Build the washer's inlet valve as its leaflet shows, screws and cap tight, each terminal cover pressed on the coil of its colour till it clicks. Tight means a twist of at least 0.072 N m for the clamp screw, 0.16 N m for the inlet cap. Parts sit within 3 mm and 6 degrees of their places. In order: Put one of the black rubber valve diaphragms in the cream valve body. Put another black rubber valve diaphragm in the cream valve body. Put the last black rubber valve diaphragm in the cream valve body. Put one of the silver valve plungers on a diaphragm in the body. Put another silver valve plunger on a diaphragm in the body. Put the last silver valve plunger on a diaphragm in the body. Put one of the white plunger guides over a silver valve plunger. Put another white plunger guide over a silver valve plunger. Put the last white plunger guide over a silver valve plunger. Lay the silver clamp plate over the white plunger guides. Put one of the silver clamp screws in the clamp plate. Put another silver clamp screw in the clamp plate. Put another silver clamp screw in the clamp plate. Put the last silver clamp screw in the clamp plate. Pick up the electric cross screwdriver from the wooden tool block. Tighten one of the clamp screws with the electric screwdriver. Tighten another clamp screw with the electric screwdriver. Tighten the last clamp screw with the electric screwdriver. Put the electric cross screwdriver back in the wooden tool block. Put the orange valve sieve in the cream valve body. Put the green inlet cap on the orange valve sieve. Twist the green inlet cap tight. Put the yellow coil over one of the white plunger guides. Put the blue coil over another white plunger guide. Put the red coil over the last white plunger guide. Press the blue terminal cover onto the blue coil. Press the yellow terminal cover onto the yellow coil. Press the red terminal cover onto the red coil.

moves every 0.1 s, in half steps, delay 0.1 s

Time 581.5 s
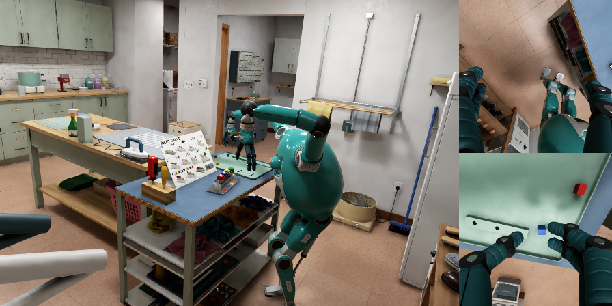C517 R512664844500600499405501530031t500476646i512523647m488524647e583595824 L525607579500600500462500592126t500575645i512426647m488426647e599560571

R501532523
R501522508503498501500
R501508502
hold
hold
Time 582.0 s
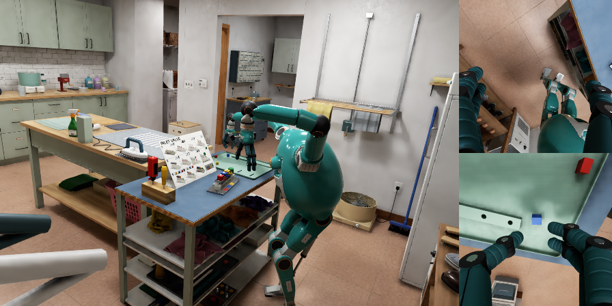C517 R513669851500600500404500529031t500476646i512523647m488524647e582597824 L525607579500600500462500592126t500575645i512426647m488426647e599560571

R499522498498506501500
R499544498498510501500
R499554498497508499500
R500550500500506500500
R498542501500504500500e489508497
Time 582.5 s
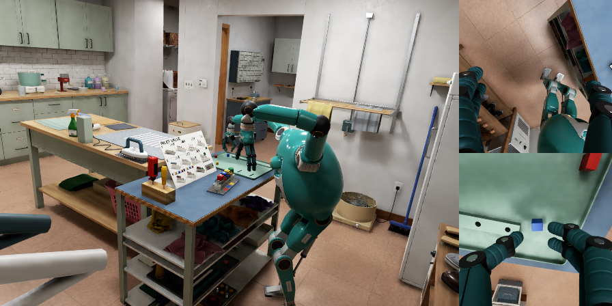C517 R513677850500600499406501534031t500476646i512523647m488524647e580600824 L525607579500600500462500592126t500575645i512426647m488426647e599560571

R500532500e489504497
R497516499e496506499
hold
hold
Rt500499500
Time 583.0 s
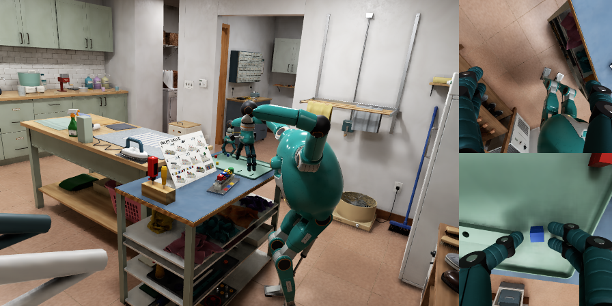C517 R512684850500600499407501536030t500476645i512523647m488524647e578602824 L525607579500600500462500592126t500575645i512426647m488426647e599560571

Rt500501500i500491500m500491500
Rt500515500i500489500m500489500
Rt500517500i500491500m500491500
R500502500
Ri500497500m500496500
Ri500494498m500493498
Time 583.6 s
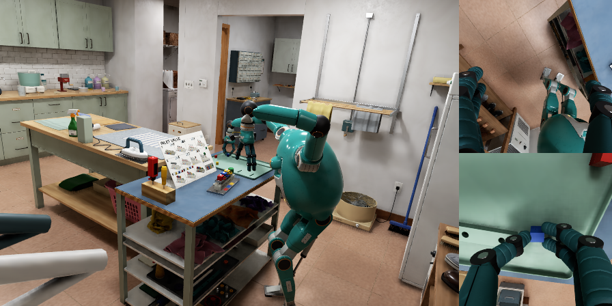C517 R512684850500600499407501536012t500487647i512516647m488516647e578602824 L525607579500600500462500592126t500575645i512426647m488426647e599560571

Ri500491497m500489497
Ri500488496m500486495
Ri500487495m500484494
Ri500488495m500483493
hold
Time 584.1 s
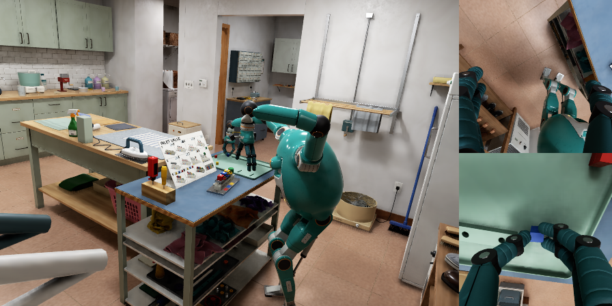C517 R512684850500600499407501536009t500486648i512510646m488514647e578602824 L525607579500600500462500592126t500575645i512426647m488426647e599560571

hold
R500486500
R500470500
R500460500
R502462499
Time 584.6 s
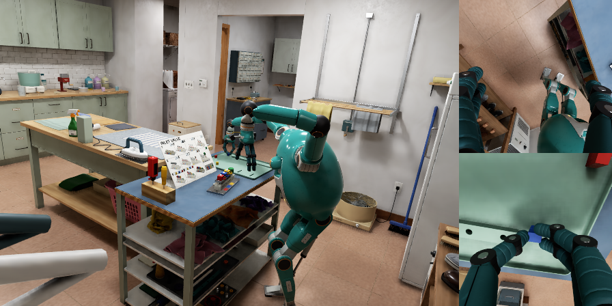C517 R512681850500600499407501536008t500484648i512506644m488512646e579601824 L525607579500600500462500592126t500575645i512426647m488426647e599560571

R500476500
hold
hold
hold
R499478477500494500500
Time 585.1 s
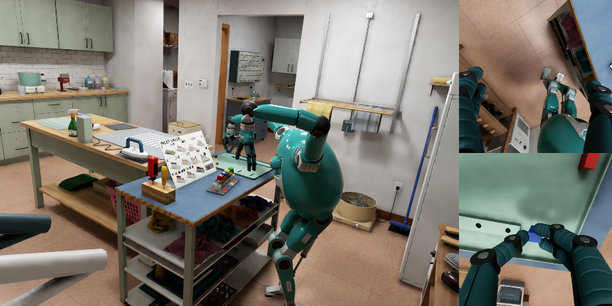C517 R512675850500600499407501536008t500484648i512506644m488512646e580599824 L525607579500600500462500592126t500575645i512426647m488426647e599560571

R500460449500486500500
R499462414499476498500
R498478385499470496500
R496484373499466496500
R497484368499462496500
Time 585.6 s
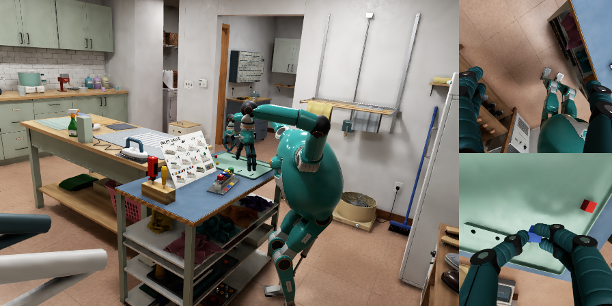C517 R512669833501600499402502520008t500484648i512506644m488512646e584594824 L525607579500600500462500592126t500575645i512426647m488426647e599560571

R497484368499458496500
R497484367499458496500
R497484367499456496500
R497486367501456496500e449522491
R497486368501454496500
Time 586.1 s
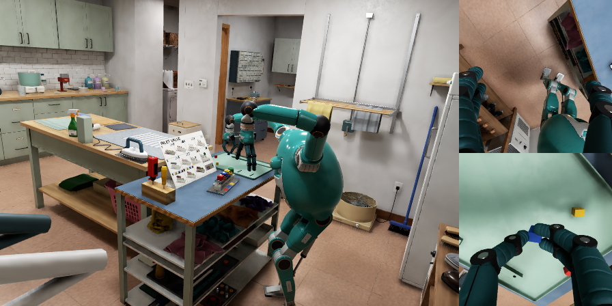C517 R512664798504600501402504482008t500484648i512506644m488512646e579596823 L525607579500600500462500592126t500575645i512426647m488426647e599560572

R497484368501454496500
R497484368501454496500
R497484367501454497500
R497486367501454497500
R498484366501454497500e401522429
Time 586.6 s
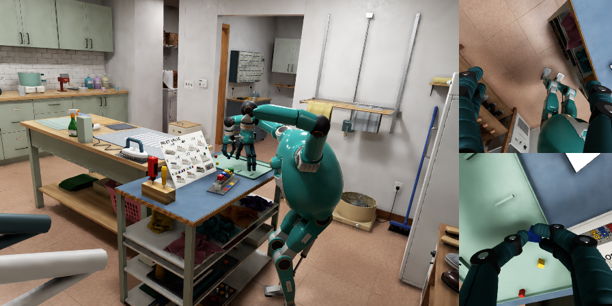C517 R512659762506600505418508443008t500484648i512506644m488512646e558604815 L525607579500600500462500592126t500575645i512426647m488426647e599560572

R499484368501456497500e403514414
R497484368501456497500e410498403
R497486368501458497500e419482394
R498482370502462499500e432464388
R498486379502466499500e443472390
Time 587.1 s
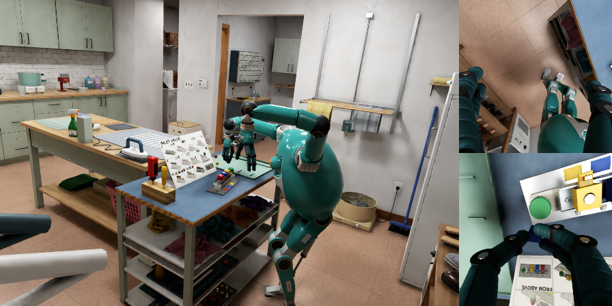C517 R511655726505599510449511415008t500484648i512506644m488512646e533606791 L525607579500600500462500592126t500575645i512426647m488426647e599560572

R498488389502470499500e456482397
R499492406500474500500e471476411
R500498422500480500500e482474426
R500516448500486500500e488496451
R498526469500490500500
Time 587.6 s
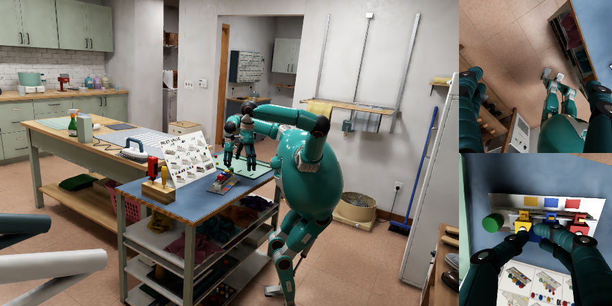C517 R512653699503599513473513405008t500483648i512506644m488512646e522599765 L525607579500600500462500592126t500575645i512426647m488426647e599560572

R500520487
hold
hold
R498498501
hold
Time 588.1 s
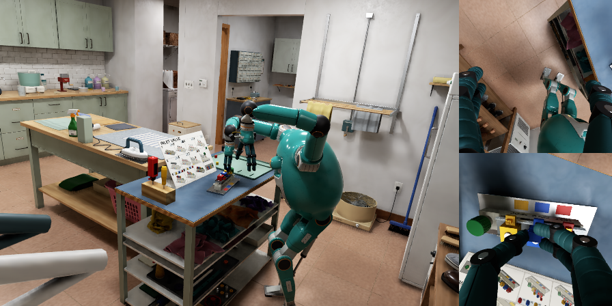C517 R512656694502599513477513404008t500483648i512506644m488512646e521600761 L525607579500600500462500592126t500575645i512426647m488426647e599560571

R500502500
R500510500500502500500
R500520500500504500500
R500516500500504500500
hold
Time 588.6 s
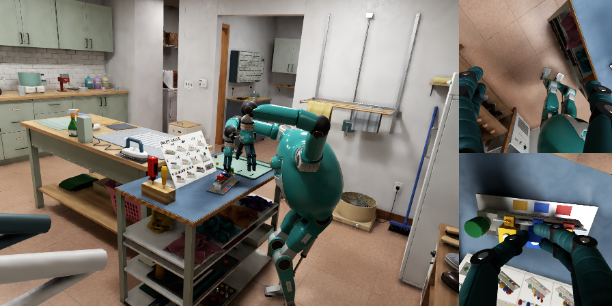C517 R511658694502599513476513404008t500483648i512506644m488512646e521602761 L525607579500600500462500592126t500575645i512426647m488426647e599560571

hold
R500506500
R501512502
R503510501
hold
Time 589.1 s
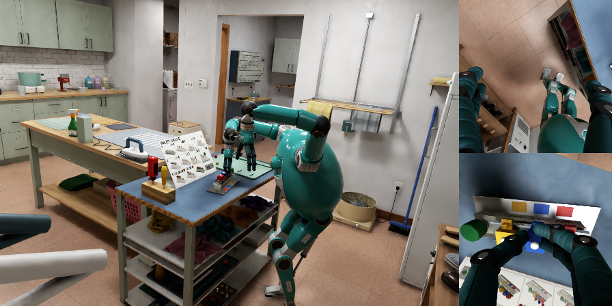C517 R512661695503599513475513404008t500483648i512506644m488512646e521603761 L525607579500600500462500592126t500575645i512426647m488426647e599560571

R500500500
hold
hold
R500504500
R500510500
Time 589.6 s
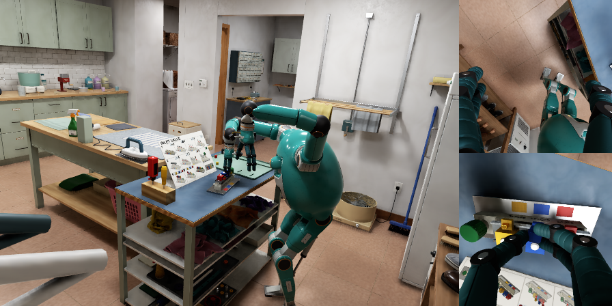C517 R512661695502599513475513404008t500483648i512506644m488512646e521603761 L525607579500600500462500592126t500575645i512426647m488426647e599560571

R500512500
R500512500
hold
hold
R500504500500502500500t500493500i500510501m500510500
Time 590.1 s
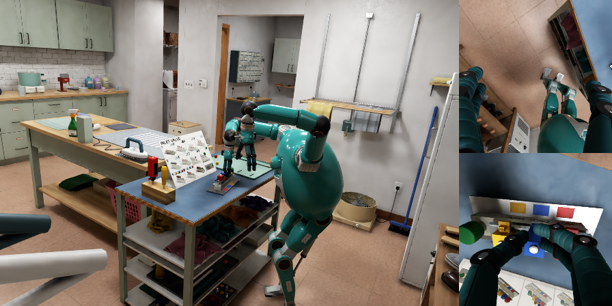C517 R512663694502599513475513404008t500483648i512506644m488511646e521604761 L525607579500600500462500592126t500575645i512426647m488426647e599560571

Rt500483499i500512500m500512499
Rt500484498i500511499m500511499
Rt500491499i500512499m500514500
R500500500t500503500i500508501m500508501
Rt500509500i500503503m500499502
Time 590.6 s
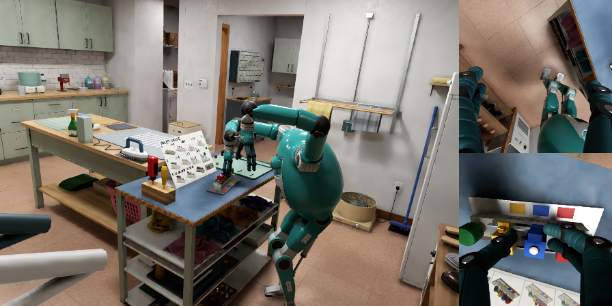C517 R512663694502599513474513404037t500468647i512519643m488525645e521605761 L525607579500600500462500592126t500575645i512426647m488426647e599560571

Rt500509499i500499503m500494502
Rt500506499m500492501
Rm500495500
Rt500502499
Rm500500499
Rm500501500
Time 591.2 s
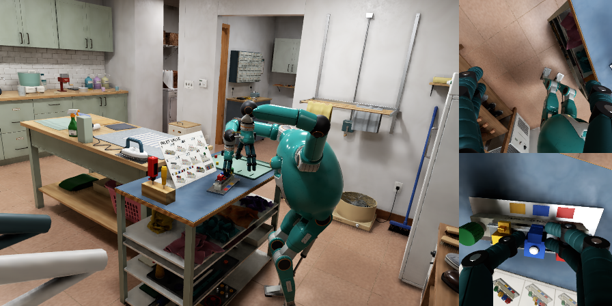C517 R512663694502599513474513404023t500479646i512520646m488519646e521605761 L525607579500600500462500592126t500575645i512426647m488426647e599560571

R500496500t500496500i500504500m500505500
R499474504
R498452513498506501500
R491460551498516501500
R484482592498526501500e527488588
R480500618496534501500e540494611
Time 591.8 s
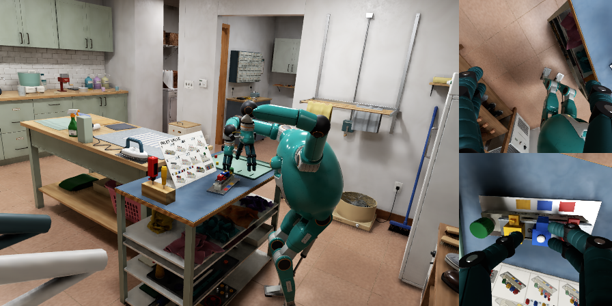C517 R511656699502599512469512406031t500475646i512524646m488524647e522601766 L525607579500600500462500592126t500575645i512426647m488426647e599560571

R478508627496538501500e552498614
R477510629496542501500e561500609
R477512629496546501500
R477514629497546503500
R477512629497546503500
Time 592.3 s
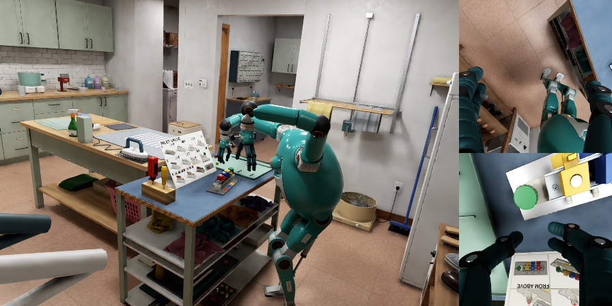C517 R504658732505600507437508423031t500475646i512524646m488524647e536601795 L525607579500600500462500592126t500575645i512426647m488426647e599560571

R479510629497548505500
R479510629497548505500
R476512628497544505500e563488545
R478512625497542505500
R480510618499538504500
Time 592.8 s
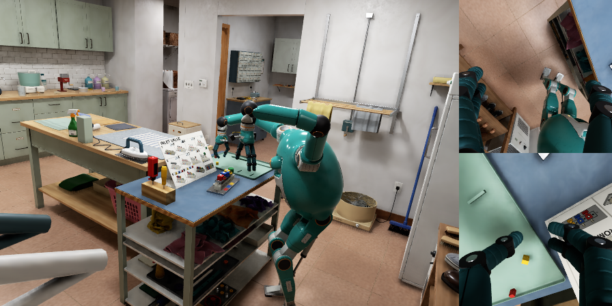C517 R498661767503600501410503457031t500475646i512524646m488524647e555600813 L525607579500600500462500592126t500575645i512426647m488426647e599560571

R482512607499534504500
R484514592499526504500
R488520573501520502500
R492530547501514502500
R495536523501508502500
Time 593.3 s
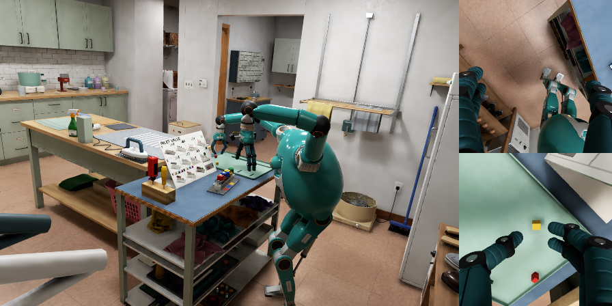C517 R493665794500600499401500484031t500475646i512524646m488524647e564599818 L525607579500600500462500592126t500575645i512426647m488426647e599560571

R498524507
R500508500500502500500
hold
hold
R500520500
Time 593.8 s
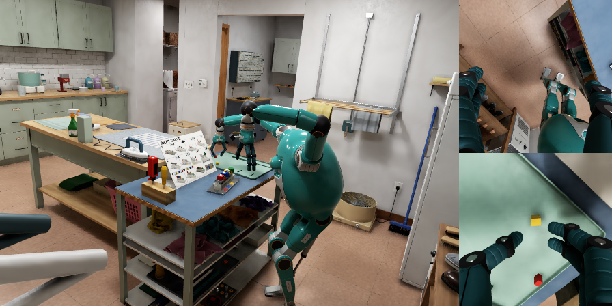C517 R492670797500600499401500488031t500475646i512524646m488524647e564601818 L525607579500600500462500592126t500575645i512426647m488426647e599560571

R502542499502500499500
R502550499502502499500
R499546498
R499538498
R502530499
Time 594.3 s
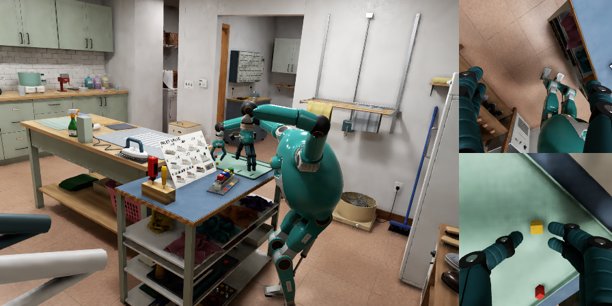C517 R492679797500600500401500489031t500475646i512524646m488524647e562604818 L525607579500600500462500592126t500575645i512426647m488426647e599560571

R501516502
Re497496499
R500500500
hold
Rt500510500i500491500m500491500
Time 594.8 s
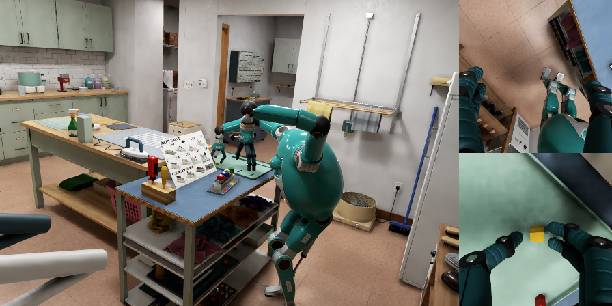C517 R493684796500600500401500489031t500475646i512524646m488524647e562605818 L525607579500600500462500592126t500575645i512426647m488426647e599560571

Rt500511500i500489500m500489500
hold
hold
Rt500503499i500496500m500496500
Rt500505498i500495499m500495499
Rt500507498i500493499m500494499
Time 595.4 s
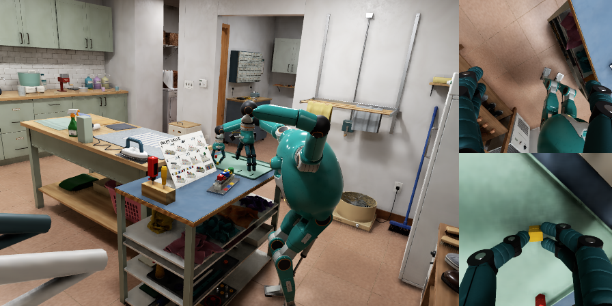C517 R493683796500600500401500489013t500484646i512514647m488514647e562605818 L525607579500600500462500592126t500575645i512426647m488426647e599560571

Rt500508498i500492499m500493498
Rt500509497i500492498m500492497
Rt500510496i500492497
hold
hold
hold
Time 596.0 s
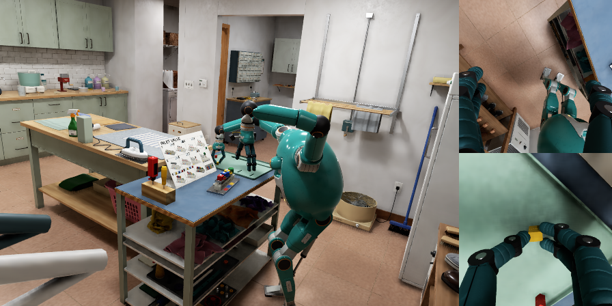C517 R493683796500600500401500489011t500485646i512513647m488513647e562605818 L525607579500600500462500592126t500575645i512426647m488426647e599560571

R500484500
R500468500
R497460499
R499464498
R500476500
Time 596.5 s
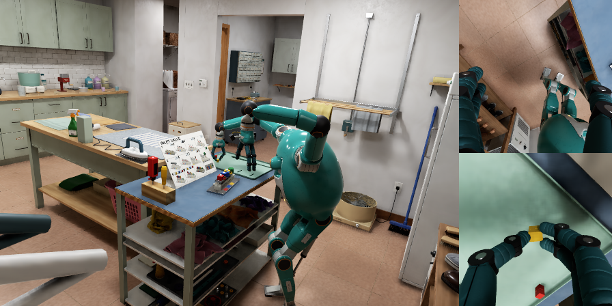C517 R492677796500600500401500489011t500485646i512513647m488513647e563603818 L525607579500600500462500592126t500575645i512426647m488426647e599560571

hold
hold
hold
R504478480500494500500
R511458456500486500500
R520458424500476500500
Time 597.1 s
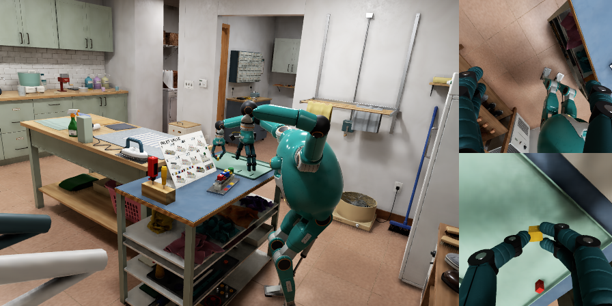C517 R493673795500600500401500487011t500485646i512513647m488513647e563602818 L525607579500600500462500592126t500575645i512426647m488426647e599560571

R525470397498468501500
R527474382498462501500e477492487
R528474379497458499500e466492480
R530476379496456499500e460494475
R532478378496454499500
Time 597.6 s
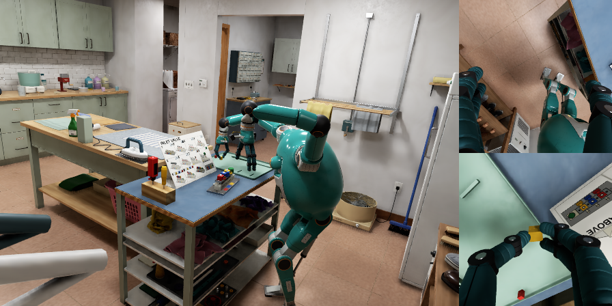C517 R500664769499600499409499458011t500485646i512513647m488513647e559599815 L525607579500600500462500592126t500575645i512426647m488426647e599560572

R530474379496454499500
R528476379497454499500
R528476379497454499500
R529476381497456499500
R527478390497462499500e440496433
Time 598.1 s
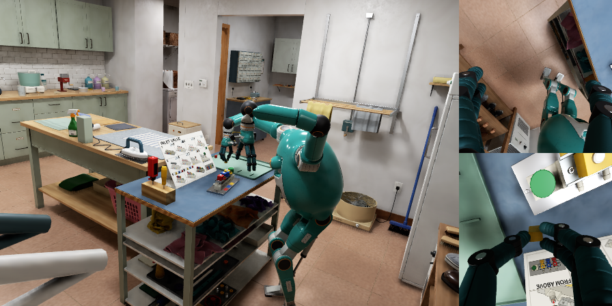C517 R508657736500600497435497424011t500485646i512513647m488513647e544600804 L525607579500600500462500592126t500575645i512426647m488426647e599560572

R524480400497468499500e449490434
R520486413497474499500
R519494429497480499500
R514512451497486499500
R506522473497490499500
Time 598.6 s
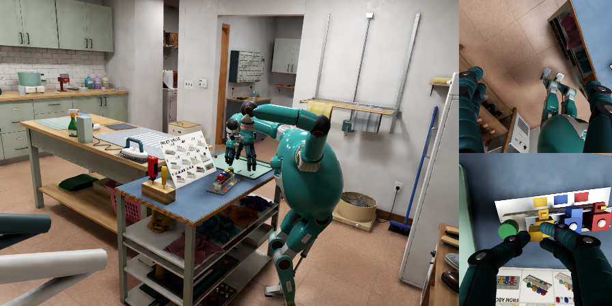C517 R515653711502600496459497409011t500485646i512513647m488513647e531599786 L525607579500600500462500592126t500575645i512426647m488426647e599559572

R503520489
hold
hold
hold
hold
R500510500501502502500
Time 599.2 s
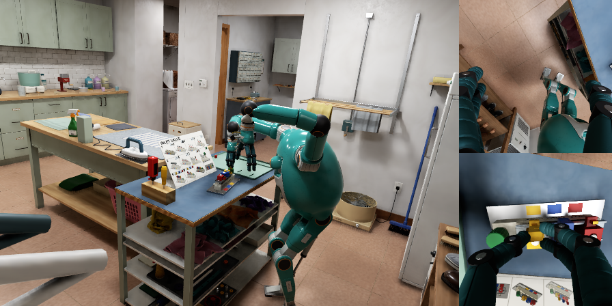C517 R516656707503600495463496407011t500485646i512513647m488513647e529601784 L525607579500600500462500592126t500575645i512426647m488426647e599560571

R501520502501504502500
hold
R500504500
hold
hold
R500506500500498500500
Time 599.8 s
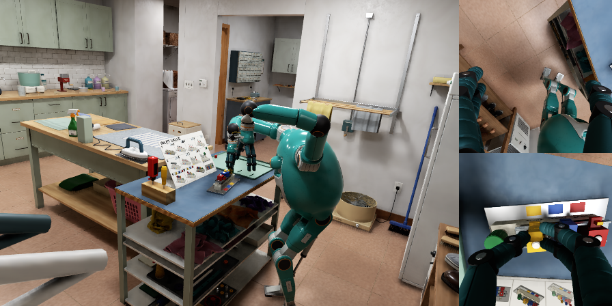C517 R516659707502600495461496408011t500485646i512513647m488513647e529603784 L525607579500600500462500592126t500575645i512426647m488426647e599560571

R501512502500496500500
R501510502500496500500
hold
hold
R500502500
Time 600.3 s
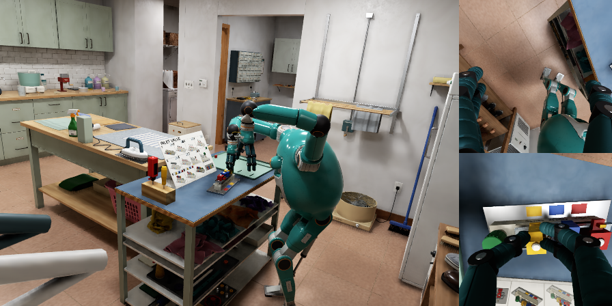C517 R516661707502600495464496407011t500485646i512513647m488513647e529604784 L525607579500600500462500592126t500575645i512426647m488426647e599560571

R500506500
R500510500
R500512500
R500510500
R500506500
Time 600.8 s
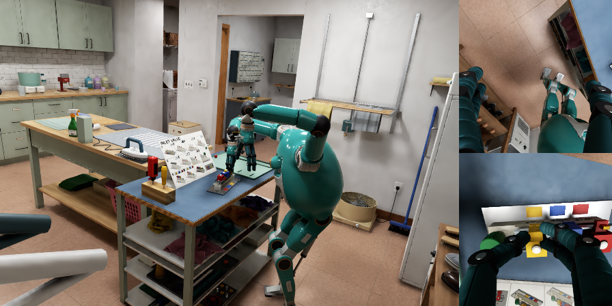C517 R516663707502600495463496407011t500485646i512513647m488513647e529605784 L525607579500600500462500592126t500575645i512426647m488426647e599560571

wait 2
Rt500489500i500508500m500511500
Rt500483499i500513500m500512499
Rt500483498i500513499m500512498
Rt500495500i500505500m500510500
Rt500506501i500497500m500500501
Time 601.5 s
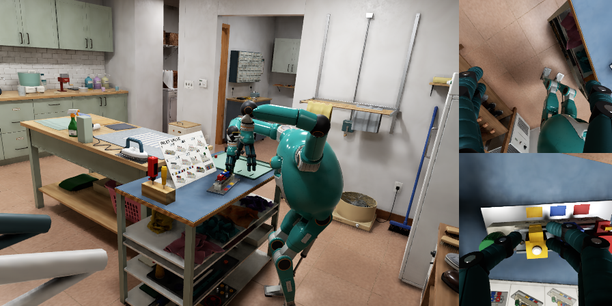C517 R516663707502600495463496407035t500471645i512524647m488523646e529605784 L525607579500600500462500592126t500575645i512426647m488426647e599560571

Rt500509501i500495500m500496501
Rm500494501
Rt500504500i500498500
Rm500497500
Ri500499500
